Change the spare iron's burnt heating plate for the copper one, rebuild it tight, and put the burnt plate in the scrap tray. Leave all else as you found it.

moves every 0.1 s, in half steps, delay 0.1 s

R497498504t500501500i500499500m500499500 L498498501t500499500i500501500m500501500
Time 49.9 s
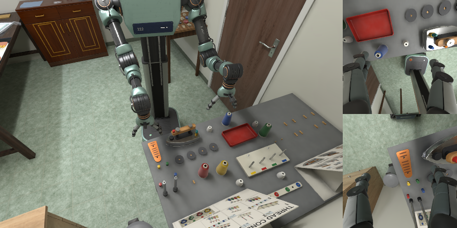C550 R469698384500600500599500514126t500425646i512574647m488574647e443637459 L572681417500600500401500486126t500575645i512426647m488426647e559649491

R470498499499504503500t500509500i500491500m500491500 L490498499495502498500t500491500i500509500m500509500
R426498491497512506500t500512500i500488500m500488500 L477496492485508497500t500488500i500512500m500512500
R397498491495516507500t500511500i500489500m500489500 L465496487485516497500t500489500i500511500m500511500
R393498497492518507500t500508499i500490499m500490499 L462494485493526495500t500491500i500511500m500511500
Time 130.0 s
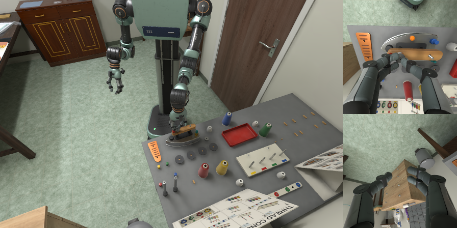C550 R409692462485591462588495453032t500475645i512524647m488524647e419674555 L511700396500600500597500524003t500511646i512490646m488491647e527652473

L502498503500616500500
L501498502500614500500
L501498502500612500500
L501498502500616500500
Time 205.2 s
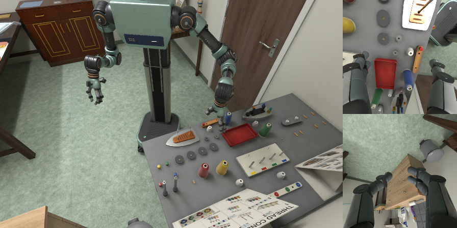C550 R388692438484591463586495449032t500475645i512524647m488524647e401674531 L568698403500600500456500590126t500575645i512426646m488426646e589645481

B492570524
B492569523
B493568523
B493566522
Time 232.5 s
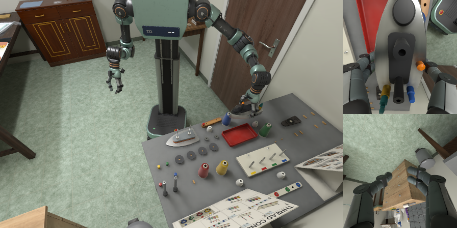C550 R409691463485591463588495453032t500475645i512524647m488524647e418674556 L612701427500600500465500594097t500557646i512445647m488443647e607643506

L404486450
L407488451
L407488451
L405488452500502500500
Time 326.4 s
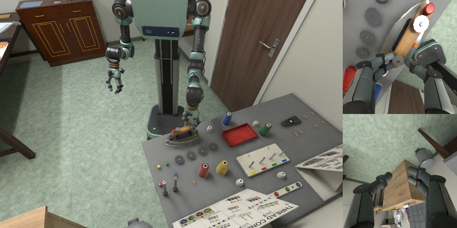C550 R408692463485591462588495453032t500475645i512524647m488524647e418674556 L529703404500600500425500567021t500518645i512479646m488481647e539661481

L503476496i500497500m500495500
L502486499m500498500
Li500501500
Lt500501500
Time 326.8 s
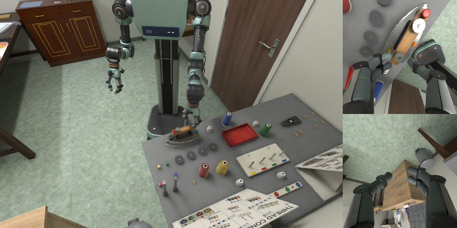C550 R408692463485591462588495453032t500475645i512524647m488524647e418674556 L529699403500600500425500567033t500525645i512474646m488475646e539660480

hold
Lt500496500i500503500m500504500
Lt500495500i500504500m500505500
Lt500495500i500504500
Lt500495500i500504500m500505500
Lt500495500i500504500m500505500
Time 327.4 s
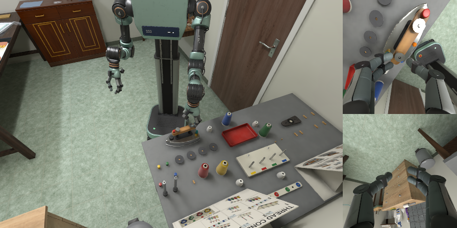C550 R408692463485591462588495453032t500475645i512524647m488524647e418674556 L529699403500600500425500567025t500521645i512478646m488479646e539660480

Lt500495500i500504500m500505500
Lt500495500i500504500m500505500
Lt500495500i500504500m500505500
Lt500495500i500504500m500505500
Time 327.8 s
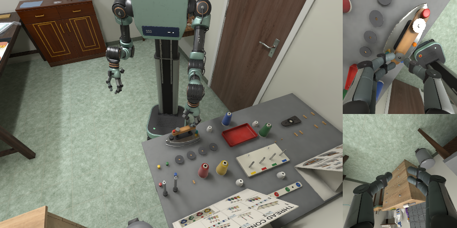C550 R408692463485591462588495453032t500475645i512524647m488524647e418674556 L529699403500600500425500567016t500516645i512482646m488484646e539660480

Li500504500m500505500
Li500504500
Lt500499500i500504500
Lt500498500i500501500
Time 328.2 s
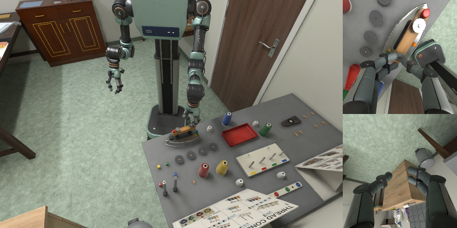C550 R408692463485591462588495453032t500475645i512524647m488524647e418674556 L529699403500600500425500567006t500511645i512487646m488490647e539660480

Lt500493497i500504498m500505498
Lt500498500i500501500m500501500
Lt500502500i500502500m500499500
L501498502500494500500i500501501
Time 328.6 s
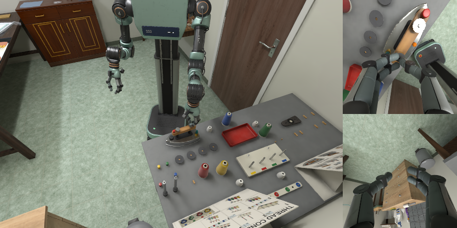C550 R408692463485591462588495453032t500475645i512524647m488524647e418674556 L529699403500600500425500567000t500507644i512490646m488493646e539660480

L501498502500460500500i500501501
L501498502500424500500
L501498502499406498500
L501498502499402498500
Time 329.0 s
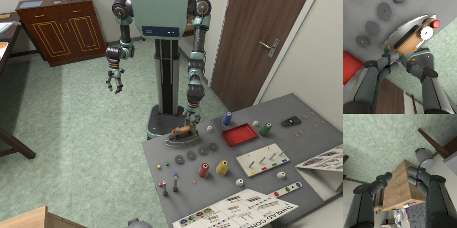C550 R408692463485591462588495453032t500475645i512524647m488524647e418674556 L529699403500600501406500534003t500511645i512490647m488490646e539660480

L499498503500404500500
L499498503498410501500
L501504502500442500500
L501512502500482500500
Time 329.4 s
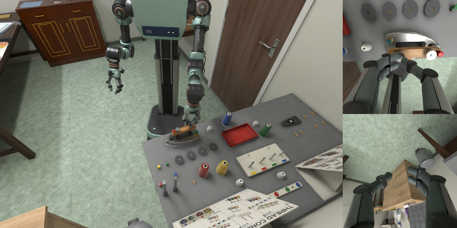C550 R408692463485591462588495453032t500475645i512524647m488524647e418674556 L529699403500600500405500468003t500511645i512491647m488490646e539660480

L501514502
L501514502500508500500
L501510502500546500500
L501510502500588500500
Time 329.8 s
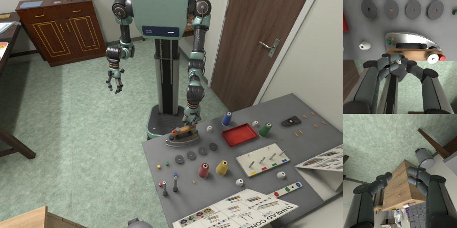C550 R408691464485591462588495453032t500475645i512524647m488524647e418674556 L529701403500600500405500470003t500511645i512491646m488490646e539660480

L501510502500608500500t500498499i500502499m500501499
L501510502503614501500t500494498i500505498m500504498
L501510502503614501500t500490496i500508497m500507497
L502508503500614500500t500488494i500510496m500509496
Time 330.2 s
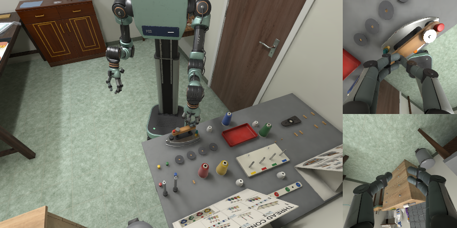C550 R408692463485591462588495453032t500475645i512524647m488524647e418674556 L529701403500600500412500547000t500509644i512493645m488492645e539660480

L505506504500612500500
L503504505500616500500t500495498i500504499m500504499
L501504506502614499500t500507504i500493503m500494503
L499498503500496500500i500492504
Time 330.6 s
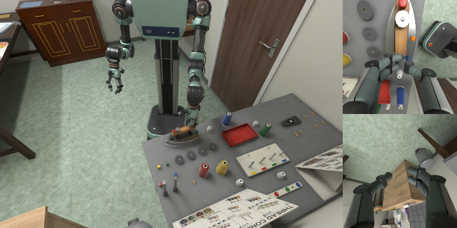C550 R408692463485591462588495453032t500475645i512524647m488524647e418674556 L530702403500600499475501597000t500504642i512496644m488496644e539660480

Li500491504
Lt500505502
Lt500504502i500493503m500498501
Lt500504502m500498501
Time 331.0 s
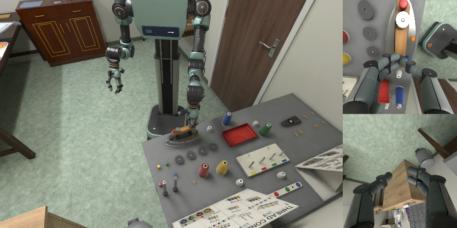C550 R408692463485591462588495453032t500475645i512524647m488524647e418674556 L529701403500600499463501593000t500509644i512492646m488491646e539660480

Lt500504502
L502500503t500504502i500493502m500498501
L502494503t500505502
L503488505m500500501
L503484505t500501500i500502499m500501500
L500488504t500498499i500505498
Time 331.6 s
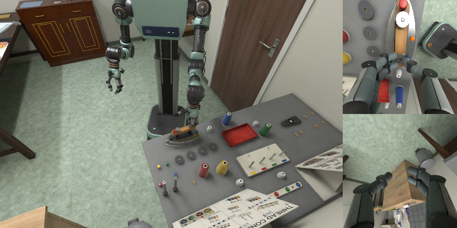C550 R408692463485591463588495453032t500475645i512524647m488524647e418674556 L529700403500600500463500593009t500513647i512485648m488489647e539660480

hold
Lt500498499i500503499
L501498502
hold
L501504502
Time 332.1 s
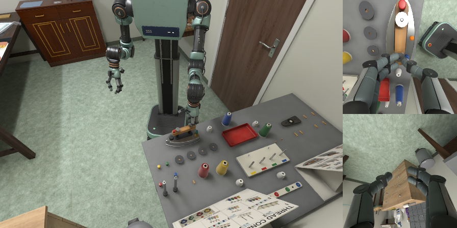C550 R408692463485591462588495453032t500475645i512524647m488524647e418674556 L529699403500600500463500593004t500511646i512490646m488490647e539660480

L501512502
L501512502
hold
hold
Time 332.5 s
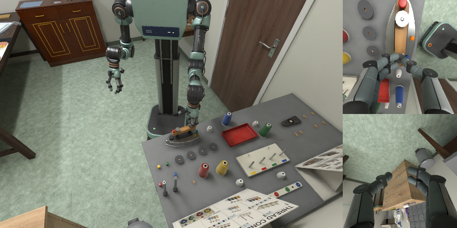C550 R408692463485591462588495453032t500475645i512524647m488524647e418674556 L530701403500600500463500593004t500511645i512490646m488490647e539660480

hold
L499500503
L499502503
L499504503
L499506503
L501498502
hold
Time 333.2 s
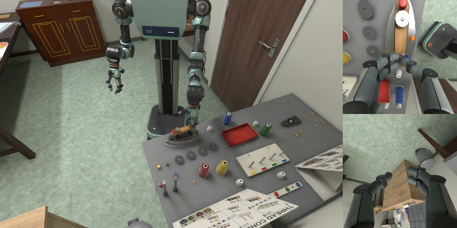C550 R408692463485591462588495453032t500475645i512524647m488524647e418674556 L529701403500600500463500593003t500511645i512490646m488490647e539660480

hold
hold
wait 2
L499504503
L499508503500506500500
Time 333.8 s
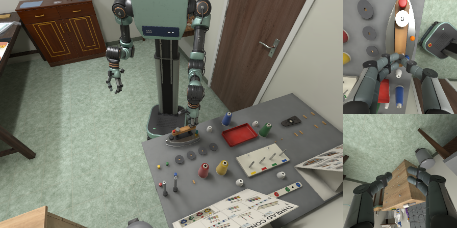C550 R408691463485591462588495453032t500475645i512524647m488524647e418674556 L530701403500600500463500593003t500511645i512490646m488491647e539660480

L499510503500546500500
L499510503500590500500
L501508502500610500500m500499500
L501508502500618500500
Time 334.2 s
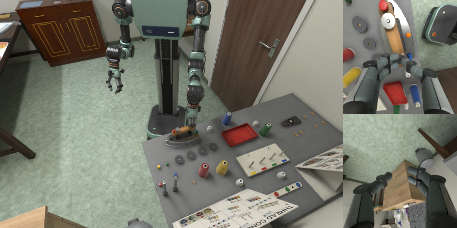C550 R408692464485591462588495453032t500475645i512524647m488524647e418674556 L529701403500600499517501598002t500510645i512490646m488491646e539660480

L501508502502614499500
L501508502499614498500t500500501
L502508503500614500500t500501501
L502508503500614500500
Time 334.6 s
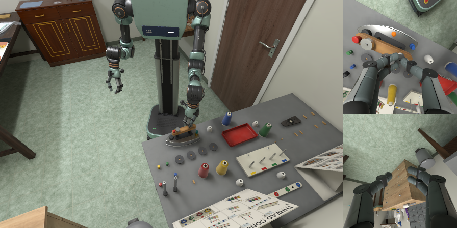C550 R408692463485591462588495453032t500475645i512524647m488524647e418674556 L529701403500600499579501561003t500510645i512490646m488491646e539660480

L501508502500616500500i500500501
L501508502500618500500t500502502
L501508502500618500500
L501510502499614498500
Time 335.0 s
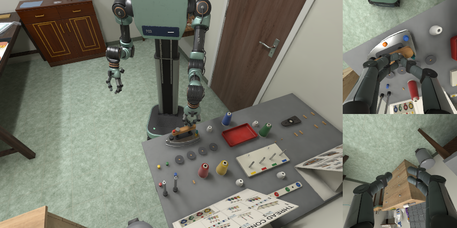C550 R408691463485591462588495453032t500475645i512524647m488524647e418674556 L529701403500600499595500470002t500510645i512491647m488490646e539660480

L501510502499616498500
L501510502500616500500
L501510502502616499500
L501510502502608499500t500503501
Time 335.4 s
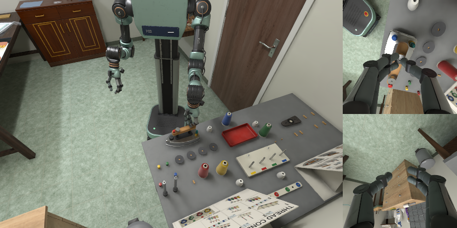C550 R408691464485591462588495453032t500475645i512524647m488524647e418674556 L530701403500600499549499413002t500510646i512491647m488490646e539660481

L501510502500568500500
hold
hold
Lt500504501
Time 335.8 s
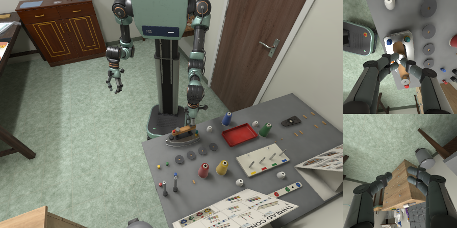C550 R408691464485591462588495453032t500475645i512524647m488524647e418674556 L530701403500600499511499401002t500510645i512491647m488490646e539660480

L501508502
L501502502
L501496502501494502500
L501494502501456502500
L501496502500412500500t500501500
L499496503500394500500t500498499
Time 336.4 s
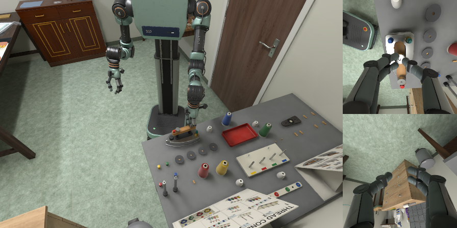C550 R408692463485591463588495453032t500475645i512524647m488524647e418674556 L530701403500600500534500406006t500513646i512491647m488490646e539660480

L499496503500390500500
L499498503500386500500i500500499
L501500502500386500500
L501500502501388502500t500499500
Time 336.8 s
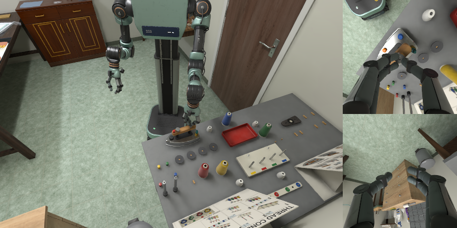C550 R408691463485591462588495453032t500475645i512524647m488524647e418674556 L529700403500600499592500462004t500511645i512491647m488490646e539660480

L501498502499390503500
L501496502500388500500
L502498503500388500500
L499498503500388500500
